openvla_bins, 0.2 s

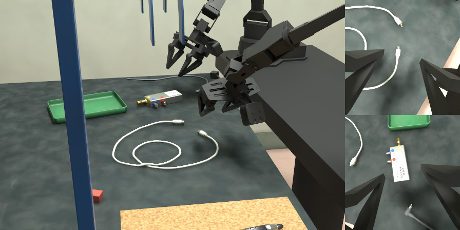R 10 -137 1375, -52 85 10, -53 -41 74, 66. L 104 -8 1132, -33 55 77, 86 -16 48, 66. Camera 541, -1 -91 -42

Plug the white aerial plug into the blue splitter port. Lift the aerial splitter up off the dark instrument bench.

128 128 128 129 128 127 255 128 128 128 128 128 128 255
